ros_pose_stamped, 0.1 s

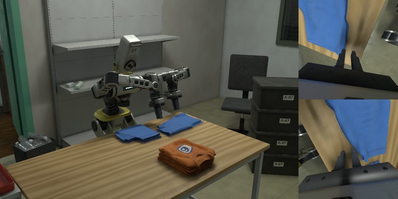R 444 -15 53, 31 -1 -95, 95 -2 31, 19. L 403 191 54, 31 -1 -95, -95 2 -31, 18. Base. Camera 1819 -1321 778, -71 63 -30, 66 75 0
right_pose: {position: {x: 0.4441, y: -0.0154, z: 0.0529}, orientation: {x: 0.704, y: 0.693, z: 0.108, w: 0.111}}
right_gripper: {position: 0.0186}
left_pose: {position: {x: 0.4029, y: 0.1913, z: 0.0539}, orientation: {x: -0.693, y: 0.704, z: -0.113, w: 0.109}}
left_gripper: {position: 0.0183}
base: {forward: 0.0000, left: 0.0000, turn_left: 0.000}

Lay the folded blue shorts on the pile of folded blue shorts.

right_pose: {position: {x: 0.4422, y: -0.0104, z: 0.0598}, orientation: {x: 0.707, y: 0.695, z: 0.091, w: 0.092}}
left_pose: {position: {x: 0.4032, y: 0.1911, z: 0.0601}, orientation: {x: -0.696, y: 0.707, z: -0.094, w: 0.090}}
base: {forward: -0.0002, left: 0.0000, turn_left: 0.000}
